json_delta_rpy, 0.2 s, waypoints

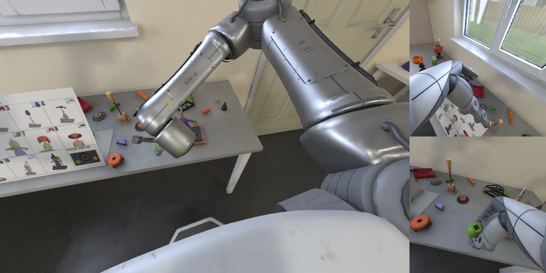R 469 49 85, 8 40 -91, 97 -25 -3, 23, tips 14 21 134, 17 72 135, 7 48 68, -11 46 60. L 601 352 473, 54 -45 -71, -61 -79 5, 104, tips 9 10 133, 25 -112 135, 6 -113 135, -11 -113 131. Base. Camera 126 -20 552, 57 -19 -80, -31 -95 0

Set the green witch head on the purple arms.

{"right": {"position": {"x": -1.8, "y": -12.0, "z": 10.2}, "rotation": {"roll": -0.6, "pitch": 0.2, "yaw": -10.0}, "grip": 0.08, "thumb": {"thumb_x": 1.8, "thumb_y": 21.2, "thumb_z": -4.8}, "index": {"index_x": 2.5, "index_y": -19.8, "index_z": -6.0}, "middle": {"middle_x": 0.0, "middle_y": 0.0, "middle_z": -0.1}, "ring": {"ring_x": 0.0, "ring_y": 0.0, "ring_z": -0.3}}, "left": {"position": {"x": -0.2, "y": 0.1, "z": 0.1}}, "base": {"forward": 0.0, "left": 0.1, "turn_left": 0.0}}
